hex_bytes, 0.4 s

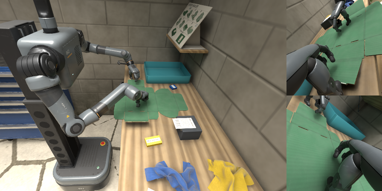R 23 650 802, 11 98 17, 48 -20 85, 34, tips 17 12 110, 27 80 112, 6 44 75, -13 40 67. L -46 630 1071, 11 98 -14, -63 18 76, 33, tips 17 -13 109, 27 -80 112, 6 -44 75, -13 -40 67. Base. Camera 662, 3 59 80, 100 -5 0

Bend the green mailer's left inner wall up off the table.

8048067FB800800800A0780080080080080080080080080080080080088D7687336D48168EAD10800800800800800800800800800800800800800800800
